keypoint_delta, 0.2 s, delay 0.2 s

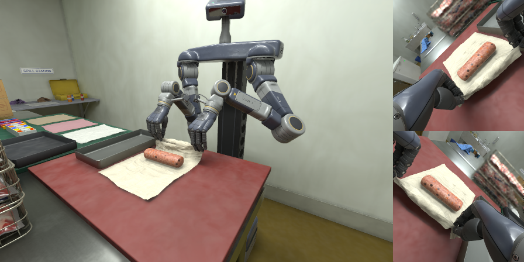R -160 268 735, 0 100 0, -44 0 -90, 0, tips 14 40 125, 19 51 126, 4 45 124, -13 47 121, -27 49 110. L 2 266 623, -1 100 0, 69 1 73, 0, tips 12 -38 126, 17 -50 125, 4 -48 126, -12 -47 122, -28 -49 109. Base. Camera 1206, 0 31 95, 100 0 0

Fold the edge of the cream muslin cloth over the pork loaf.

R488484483499499500499499500t503522491i500486494m500497498r500500500l500500500 L487485481499500500499500500t505475490i502514495m501506496r500499500l500499500 B500500500
